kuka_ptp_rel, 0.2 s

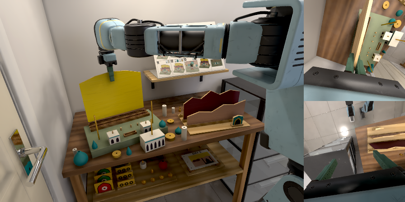R joints 100 38 -82 125 -86 97 -93, 341 -132 279, 0 0 -100, 0 100 0, 110. L joints 102 53 -88 41 -91 93 -92, 531 595 260, 0 -2 -100, -98 -18 0, 6. Torso joints 505. Base. Camera -337 633 513, 88 -23 -41, -28 -96 -5

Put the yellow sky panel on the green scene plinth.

L: PTP_REL {A1 -0.40, A2 0.00, A3 0.03, A4 0.58, A5 0.09, A6 -0.36, A7 0.57}
L: GRIP(0.4)
